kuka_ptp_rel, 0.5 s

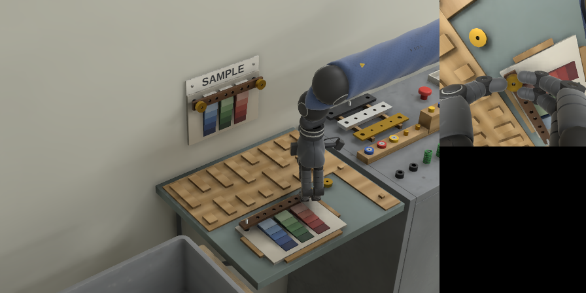R joints 136 32 -117 119 -71 33 31, 634 -130 37, 0 0 -100, -79 61 0, 16, tips 0 -20 158, 15 17 161, -15 19 160. Torso joints 429. Base. Camera -318 1038 1225, 61 -55 -57, -67 -74 0

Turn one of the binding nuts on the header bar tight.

PTP_REL {A1 -1.91, A2 0.56, A3 2.68, A4 -0.20, A5 -2.68, A6 -0.52, A7 51.18}
GRIP(0.0)
